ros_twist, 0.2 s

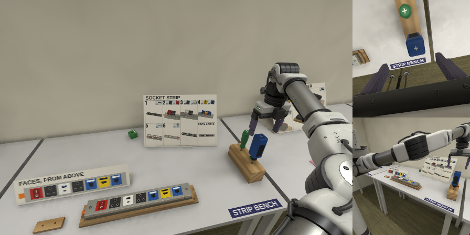R 684 -461 270, -1 1 -100, -1 -100 -1, 97. Base. Camera 258 -19 646, 83 -18 -53, -21 -98 0

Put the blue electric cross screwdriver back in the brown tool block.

twist: {linear: {x: -0.110, y: 0.119, z: 0.129}, angular: {x: 0.01, y: 0.03, z: 0.01}}
gripper: {position: 0.110}
cmd_vel: {linear: {x: 0.000, y: 0.000}, angular: {z: 0.00}}
